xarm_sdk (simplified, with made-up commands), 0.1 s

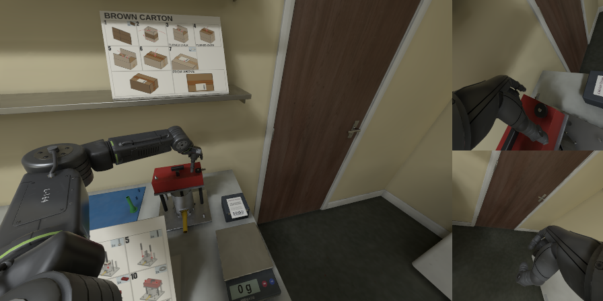R 493 -269 434, 0 0 -100, 100 0 0, 17, tips 14 19 90, 14 60 91, 5 37 63, -9 34 55, -18 33 50. L 566 451 287, -1 1 -100, -97 -23 1, 60, tips 13 10 103, 13 -89 104, 5 -37 63, -8 -33 55, -18 -32 50. Base. Head 30 31. Camera 131 45 714, 74 43 -52, 50 -87 0
right.set_servo_cartesian([493.2, -269.1, 434.3, -179.9, 0.0, 90.1])
right.set_gripper_position(176)
right.move_thumb(13.7, 18.9, 90.4)
right.move_index(13.9, 59.7, 91.2)
right.move_middle(5.0, 36.6, 62.6)
right.move_ring(-8.7, 34.0, 55.4)
right.move_little(-18.0, 32.6, 50.2)
left.set_servo_cartesian([566.2, 451.1, 286.7, 179.6, 0.5, -76.9])
left.set_gripper_position(634)
left.move_thumb(12.8, 9.9, 103.3)
left.move_index(13.2, -88.7, 104.0)
left.move_middle(4.9, -36.8, 62.7)
left.move_ring(-7.9, -33.5, 54.9)
left.move_little(-17.8, -32.3, 49.5)
base.move(0.0, 0.0, 0.0)
head.move(29.9, 31.4)

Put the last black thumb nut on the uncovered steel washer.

right.set_servo_cartesian([493.3, -269.1, 434.2, -180.0, -0.1, 90.1])
right.set_gripper_position(173)
right.move_thumb(13.7, 18.8, 90.5)
right.move_index(13.9, 59.8, 91.3)
right.move_middle(5.0, 36.7, 62.9)
right.move_ring(-8.7, 34.1, 56.0)
right.move_little(-17.8, 32.6, 50.6)
left.set_servo_cartesian([566.6, 451.1, 311.8, 179.6, 0.5, -76.9])
left.set_gripper_position(493)
left.move_thumb(12.8, 0.0, 101.3)
left.move_index(12.2, -77.7, 101.0)
left.move_middle(4.8, -36.7, 62.3)
left.move_ring(-8.0, -33.8, 54.3)
left.move_little(-17.4, -32.4, 48.7)
base.move(0.0, 0.1, 0.0)
head.move(29.8, 31.4)
